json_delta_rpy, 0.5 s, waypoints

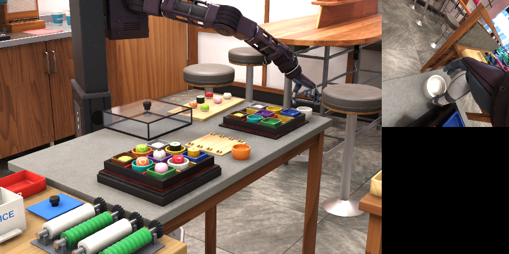R 625 -378 61, 0 0 -100, 92 -39 -1, 65, tips 13 0 104, 20 78 106, 6 78 105, -9 34 56, -18 33 50. Base. Camera -461 -1998 607, 34 88 -32, 93 -36 -1

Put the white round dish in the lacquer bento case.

{"arm": {"position": {"x": -1.2, "y": -0.4, "z": -23.6}, "rotation": {"roll": -0.4, "pitch": -0.2, "yaw": 0.0}, "thumb": {"thumb_x": 0.2, "thumb_y": -0.4, "thumb_z": -0.1}, "index": {"index_x": 0.0, "index_y": 0.3, "index_z": -0.1}, "middle": {"middle_x": -0.1, "middle_y": 0.3, "middle_z": 0.0}, "little": {"little_x": -0.4, "little_y": 0.1, "little_z": -0.7}}, "base": {"forward": 0.0, "left": 0.1, "turn_left": 0.0}}
